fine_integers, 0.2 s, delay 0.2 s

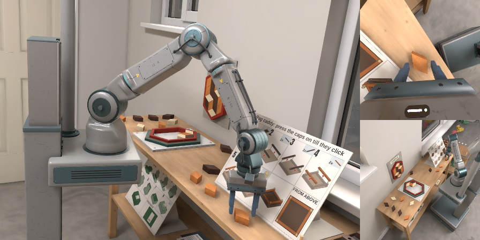R 443 -352 33, 1 0 -100, -95 33 -1, 57. Base. Camera -51 -1260 585, 28 92 -27, 96 -26 9
44342,-35156,3334,-18213,25521,-31,5709,0,0,0

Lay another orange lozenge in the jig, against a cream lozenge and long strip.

44323,-35194,3265,-18209,25524,-28,2909,0,0,0
